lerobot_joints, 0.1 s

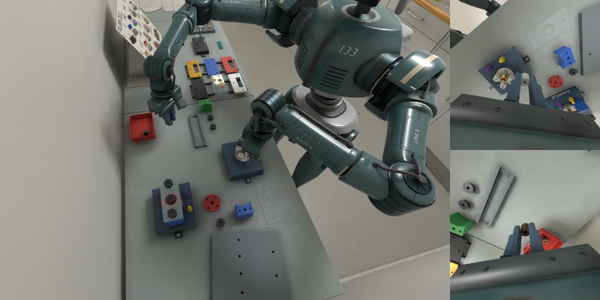R joints 95 35 -101 77 -84 83 -74, 552 -211 110, 0 0 -100, 90 43 0, 16. L joints 88 31 -84 107 90 -96 11, 419 89 149, 0 0 -100, 90 43 0, 16. Torso joints 408. Base. Camera 713 322 711, -35 -44 -83, -82 56 4
{"right_j1.pos": 95.1, "right_j2.pos": 35.2, "right_j3.pos": -101.2, "right_j4.pos": 77.0, "right_j5.pos": -84.0, "right_j6.pos": 82.9, "right_j7.pos": -74.2, "right_grip.pos": 15, "left_j1.pos": 88.4, "left_j2.pos": 31.2, "left_j3.pos": -83.7, "left_j4.pos": 107.0, "left_j5.pos": 90.1, "left_j6.pos": -95.9, "left_j7.pos": 10.9, "left_grip.pos": 15, "t1.pos": 408.1, "forward.pos": 0.0, "left.pos": 0.0, "turn_left.pos": 0.0}

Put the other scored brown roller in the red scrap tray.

{"right_j1.pos": 93.4, "right_j2.pos": 35.0, "right_j3.pos": -100.9, "right_j4.pos": 65.9, "right_j5.pos": -84.1, "right_j6.pos": 82.9, "right_j7.pos": -84.8, "right_grip.pos": 0, "left_j1.pos": 88.2, "left_j2.pos": 25.8, "left_j3.pos": -83.5, "left_j4.pos": 108.8, "left_j5.pos": 90.3, "left_j6.pos": -96.0, "left_j7.pos": 18.0, "left_grip.pos": 0, "t1.pos": 408.0, "forward.pos": -0.2, "left.pos": -0.1, "turn_left.pos": 0.0}
